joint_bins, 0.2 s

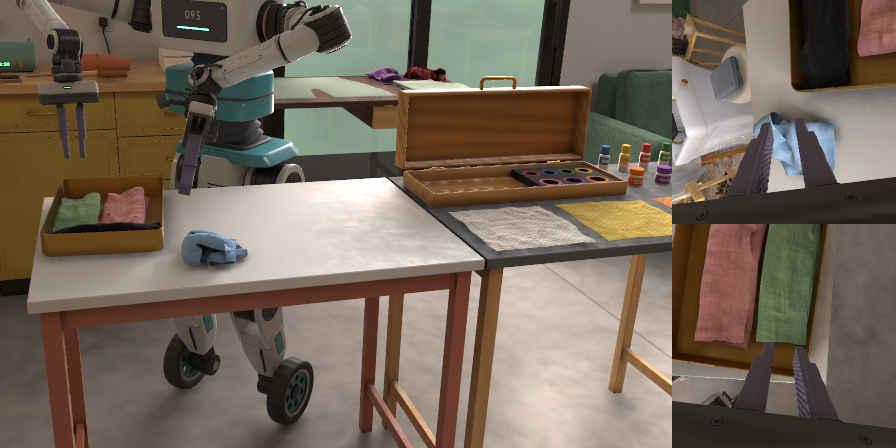R joints 109 37 -121 111 -89 52 32, 469 -109 123, 19 21 -96, 65 -76 -4, 24. L joints 99 47 -122 122 37 -78 42, 529 266 126, 65 27 -71, -50 -56 -66, 27. Torso joints 387. Base. Camera 1747 1252 618, -83 -43 -35, -47 88 3

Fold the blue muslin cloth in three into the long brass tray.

128 128 128 128 128 128 128 48 124 133 115 132 102 125 120 54 128 128 128 128
